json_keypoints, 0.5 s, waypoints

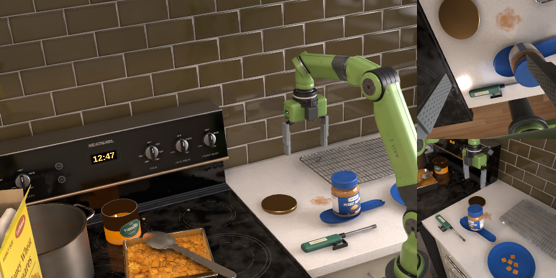R 421 74 1122, 0 0 -100, 0 -100 0, 104. Camera -950 821 1833, 87 -29 -40, -35 -93 -8
{"arm": {"points": [421.4, 73.9, 1242.2, 421.5, 136.0, 1122.2, 421.3, 12.0, 1122.1]}}

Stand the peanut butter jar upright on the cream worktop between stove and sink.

{"arm": {"points": [396.7, 60.9, 1232.4, 403.7, 122.6, 1112.5, 404.7, -1.4, 1112.8]}}
